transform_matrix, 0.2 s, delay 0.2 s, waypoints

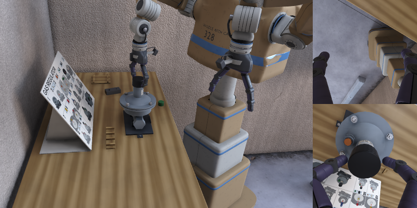R 427 -140 204, 0 0 -100, 15 99 0, 60, tips 0 -38 138, 0 38 139. L 398 295 320, 0 0 -100, 0 -100 0, 126, tips 0 75 146, 0 -74 147. Base. Camera 1068 724 714, -57 -66 -49, -77 63 5
right matrix: -0.989 0.147 -0.002 0.427 0.147 0.989 -0.003 -0.140 0.001 -0.003 -1.000 0.204; gripper: 0.060; thumb: 0.000 -0.038 0.138; index: 0.000 0.038 0.139
left matrix: 1.000 0.000 -0.002 0.398 0.000 -1.000 0.000 0.295 -0.002 0.000 -1.000 0.320; gripper: 0.126; thumb: 0.000 0.075 0.146; index: 0.000 -0.074 0.147
base: 0.000 0.000 0.000

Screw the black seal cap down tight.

right matrix: -0.988 0.152 -0.002 0.427 0.152 0.988 -0.003 -0.140 0.001 -0.003 -1.000 0.203; gripper: 0.043; thumb: 0.000 -0.027 0.131; index: 0.000 0.028 0.133
left matrix: 1.000 0.000 -0.001 0.398 0.000 -1.000 0.001 0.294 -0.001 -0.001 -1.000 0.321
base: 0.000 -0.001 0.001
